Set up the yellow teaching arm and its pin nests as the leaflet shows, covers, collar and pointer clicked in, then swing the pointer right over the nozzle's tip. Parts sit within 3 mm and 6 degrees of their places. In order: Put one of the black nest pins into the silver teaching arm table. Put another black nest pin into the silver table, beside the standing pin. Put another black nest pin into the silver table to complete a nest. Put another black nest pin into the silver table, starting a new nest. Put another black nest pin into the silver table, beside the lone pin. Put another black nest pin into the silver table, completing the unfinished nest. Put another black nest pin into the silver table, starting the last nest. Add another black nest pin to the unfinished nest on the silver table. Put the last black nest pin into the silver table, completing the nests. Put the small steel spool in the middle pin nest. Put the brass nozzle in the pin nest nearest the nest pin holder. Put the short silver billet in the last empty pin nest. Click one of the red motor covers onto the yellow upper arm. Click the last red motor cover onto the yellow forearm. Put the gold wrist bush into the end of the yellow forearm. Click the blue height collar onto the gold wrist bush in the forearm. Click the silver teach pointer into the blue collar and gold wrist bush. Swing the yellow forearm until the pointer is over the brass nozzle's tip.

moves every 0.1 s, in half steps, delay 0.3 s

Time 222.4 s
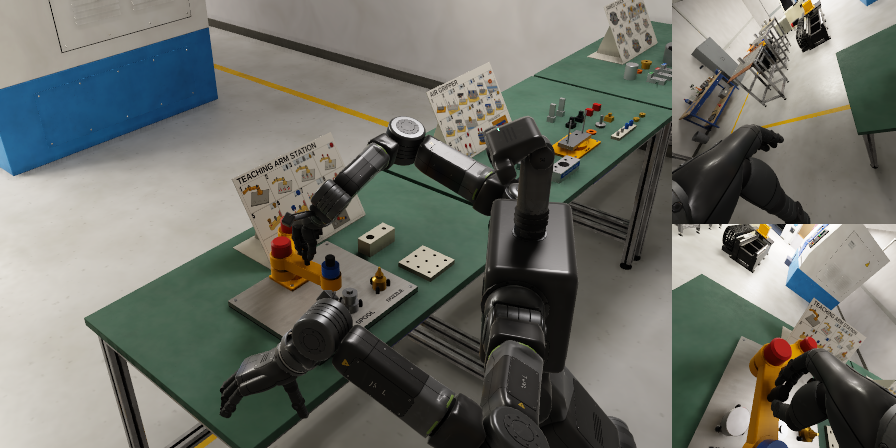C532 R471744603500600500448500586016t516531624i524562625m507562625r490540563l479539557e533690643 L460714448500600500597500475096t515512623i521394624m504394625r487393622l472396602e547698410

R518498508500488500500t502523491m500489495l500500498
R532498513500480500500t502525490i497486495m499488494r500501497l500500498
R540498521500474500500t502526490l500501498
R550498529500466500500t502528488i497484494m499487494
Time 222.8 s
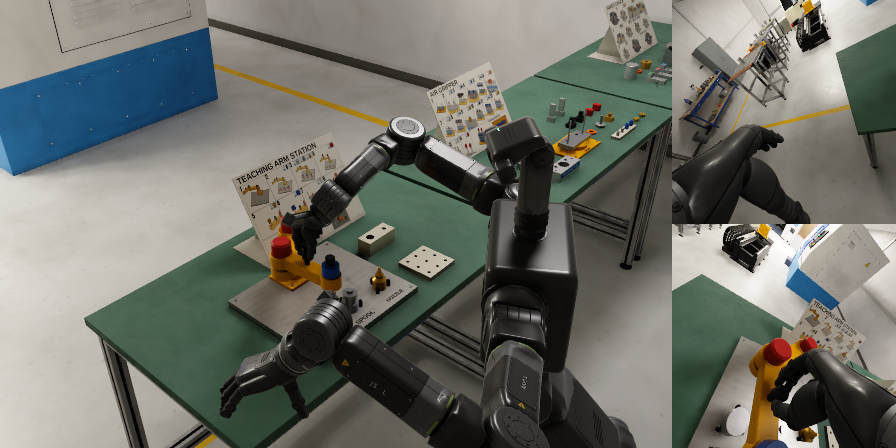C532 R471744603500600500447500585016t516531624i524562625m506561625r490540560l479540554e534690643 L460714448500600500597500476096t515512623i521394624m504394625r487393622l472396602e547698410

R555498535500462500500t502529488r499501499l500501499
R555498537500460500500l500501499
R553498539500460498500r500501499
R549498541500458498500
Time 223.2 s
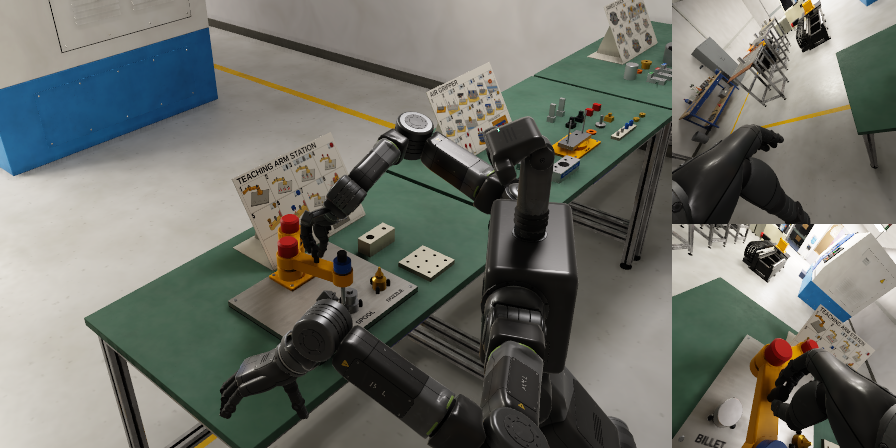C532 R478744605500600500434500575015t516531624i523562625m505561625r490541557l479541552e541690652 L460714448500600500597500475096t515512623i521394624m504394625r487393622l472396602e547698410

R547498543500458500500
R543498545500458500500
R541498549500460500500
R537498549498460500500
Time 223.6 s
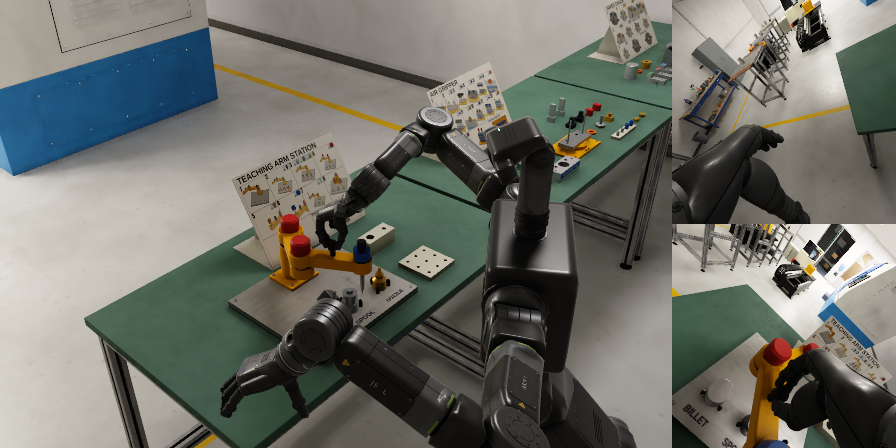C532 R488744612500600500416500554015t515531624i523562625m505561625r490542556l478541551e555693664 L461714448500600500597500475096t515512623i521394624m504394625r487393622l472396602e547698410

R535498551498460500500
R529498550500462500500
R525498548500464500500
R517498542500470500500
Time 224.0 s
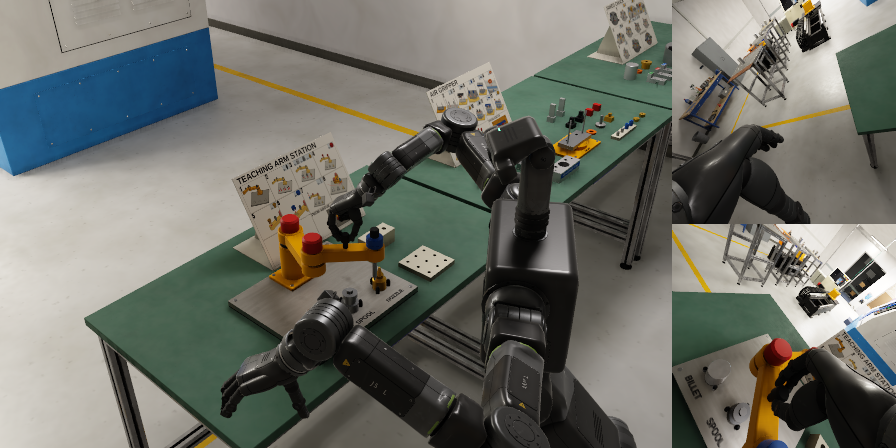C532 R496744621500600500404500529015t515531624i523562625m505561625r490542556l478541551e573698673 L461714448500600500597500475096t515512623i521394624m504394625r487393622l472396602e547698410

R513498534500476500500
R506498524500484500500
R504498516500490500500
hold
